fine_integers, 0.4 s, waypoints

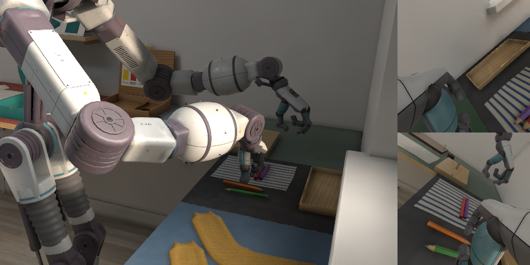R 626 29 46, 1 0 -100, 36 93 0, 11, tips 24 36 133, 26 81 135, 9 54 93. L 759 323 116, 0 1 -100, -93 38 0, 14, tips 24 -34 133, 26 -83 135, 8 -54 93. Base. Camera 648 -1210 622, -14 93 -33, 99 16 3
62602,2882,4634,5778,30744,22,1148,2406,3571,13286,2575,8128,13540,885,5391,9260,75933,32255,11558,-17469,26036,71,1447,2412,-3382,13273,2609,-8313,13509,835,-5426,9312,0,0,0

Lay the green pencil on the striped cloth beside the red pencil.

62263,709,4570,2696,31304,139,1303,2409,3563,13287,2541,8188,13497,886,5393,9274,75902,32227,11543,-17497,26076,101,1471,2415,-3357,13276,2611,-8319,13505,836,-5428,9324,1,-11,0
